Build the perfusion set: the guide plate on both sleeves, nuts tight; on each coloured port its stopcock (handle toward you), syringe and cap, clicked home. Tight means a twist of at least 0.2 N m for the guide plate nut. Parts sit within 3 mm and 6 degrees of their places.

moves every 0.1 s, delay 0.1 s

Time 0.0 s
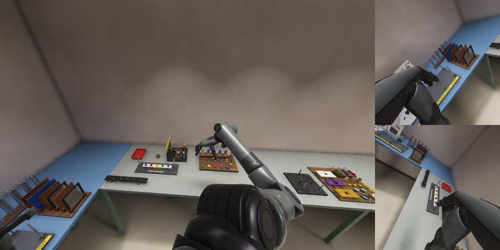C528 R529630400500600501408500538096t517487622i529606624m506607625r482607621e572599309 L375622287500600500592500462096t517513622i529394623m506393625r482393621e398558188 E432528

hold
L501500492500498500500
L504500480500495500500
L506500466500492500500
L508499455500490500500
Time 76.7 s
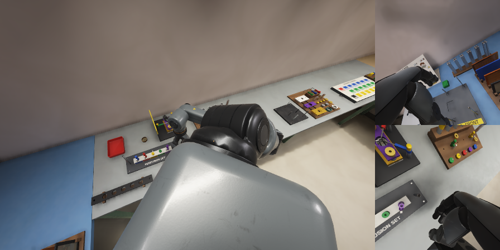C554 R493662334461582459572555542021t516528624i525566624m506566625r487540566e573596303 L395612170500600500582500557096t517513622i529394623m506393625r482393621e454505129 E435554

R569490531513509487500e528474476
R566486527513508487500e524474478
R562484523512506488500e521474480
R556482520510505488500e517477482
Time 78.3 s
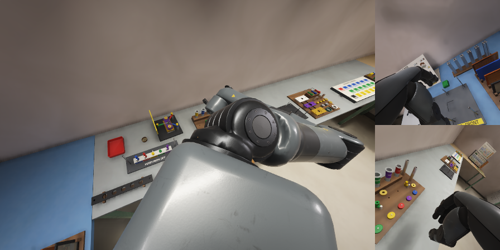C554 R547647361492600497593508537021t516528624i525566624m506566625r487540566e589575291 L395612170499600500582500557096t517513622i529394623m506393625r482393621e454505129 E435554

R485520546e481524538
R483527551e477518547
R483530551e476506553
R484525548e475495554
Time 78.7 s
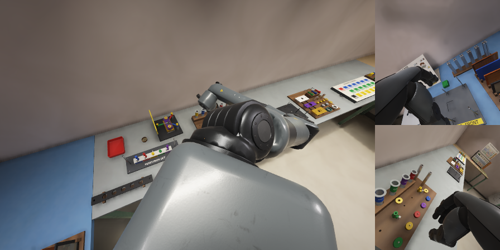C554 R540658381492600496593508537021t516528624i525566624m506566625r487540566e580582311 L395612170499600500582500557096t517513622i529394623m506393625r482393621e454505128 E435554

R486518544e475490549
R489512536e478492537
R492507525501500500500e483498522
R496503512
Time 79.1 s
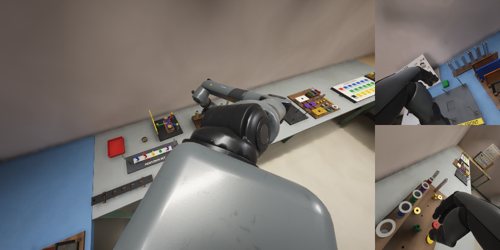C554 R535664397492600497593508537021t516528624i525566624m506566625r487540566e570580326 L395612169500600500582500557096t517513622i529394623m506393625r482393621e454505128 E435554

hold
hold
hold
R500500500
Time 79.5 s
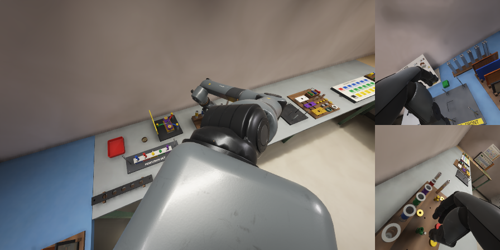C554 R535664398492600497593508537021t516528624i525566624m506566625r487540566e570580327 L395612170499600500582500557096t517513622i529394623m506393625r482393621e453505129 E435554

Re500488508
Re499476516
Re496472519
R502499500e494472518
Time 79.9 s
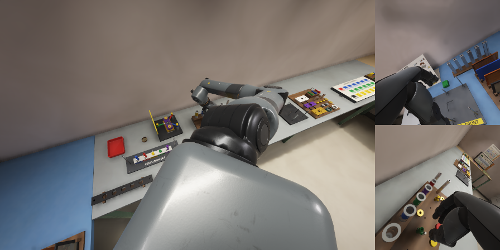C554 R534664398492600497592508537021t516528624i525566624m506566625r487540566e569572332 L395612170499600500582500557096t517513622i529394623m506393625r482393621e454505129 E435554

Re492473517
Re490476516
hold
Re496494505
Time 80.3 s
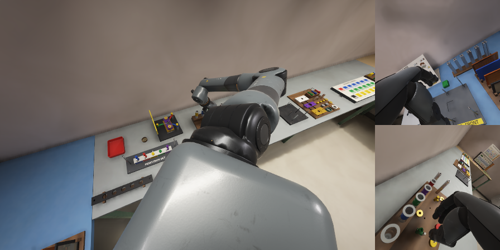C554 R534664398492600497592508537021t516528624i525566624m506566625r487540566e566562338 L395612170499600500582500557096t517513622i529394623m506393625r482393621e453505128 E435554

R501500500
R501500500500500499500
R500500500
R500501500
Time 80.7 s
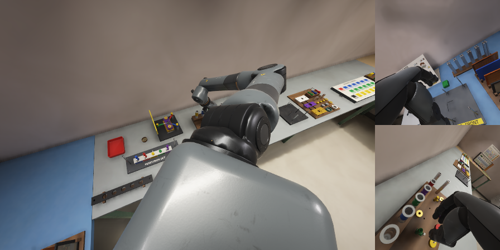C554 R534664398493600497592508537021t516528624i525566624m506566625r487540566e565562339 L395612170499600500582500557096t517513622i529394623m506393625r482393621e453505129 E435554

R500511500
R499522499
R499531499
R499536500
